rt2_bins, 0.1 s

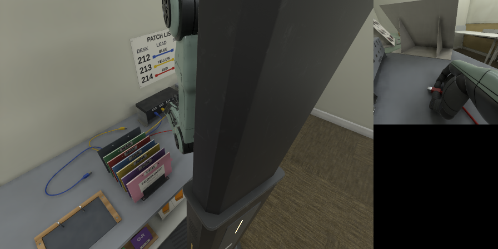R 477 -286 800, 48 -34 -81, -53 -85 4, 0, tips 21 41 128, 25 67 131, 8 52 79, -14 50 73. Base. Camera -260 237 1552, 63 -39 -67, -53 -85 0

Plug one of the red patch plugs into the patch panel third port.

0 128 128 128 128 128 128 255 128 128 128 128 128 128 127 129 127 128 128 127 128 128 128
